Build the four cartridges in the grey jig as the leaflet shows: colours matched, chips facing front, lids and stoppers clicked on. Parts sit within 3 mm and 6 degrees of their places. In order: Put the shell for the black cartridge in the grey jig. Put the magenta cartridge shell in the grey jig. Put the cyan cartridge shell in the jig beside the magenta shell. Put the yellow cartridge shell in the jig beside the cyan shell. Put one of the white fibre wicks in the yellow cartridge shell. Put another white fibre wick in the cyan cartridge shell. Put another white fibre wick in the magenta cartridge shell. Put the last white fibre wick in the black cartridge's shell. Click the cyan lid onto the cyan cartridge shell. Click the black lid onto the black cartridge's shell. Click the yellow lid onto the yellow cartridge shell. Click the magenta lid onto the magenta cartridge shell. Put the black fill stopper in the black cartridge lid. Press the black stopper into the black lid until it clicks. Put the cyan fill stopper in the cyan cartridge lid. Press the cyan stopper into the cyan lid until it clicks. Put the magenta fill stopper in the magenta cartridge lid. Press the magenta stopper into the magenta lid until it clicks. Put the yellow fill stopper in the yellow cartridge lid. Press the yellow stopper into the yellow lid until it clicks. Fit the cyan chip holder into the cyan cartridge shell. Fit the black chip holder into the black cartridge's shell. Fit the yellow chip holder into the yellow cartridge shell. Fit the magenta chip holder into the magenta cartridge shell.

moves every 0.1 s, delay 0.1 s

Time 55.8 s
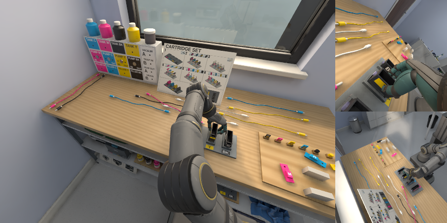C547 R552622338500600500593500463020t513522605i520556605m505556605e508568269

Rt502520493
Rt501520493
hold
hold
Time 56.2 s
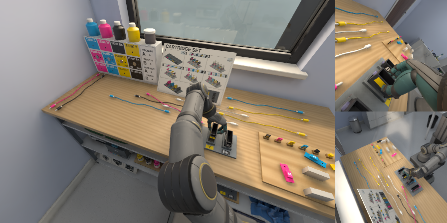C547 R552622338500600500593500463020t514523604i520556605m505556605e508568269

hold
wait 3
R501501500501499500500
R501503499501498500500
R501505499502498500500
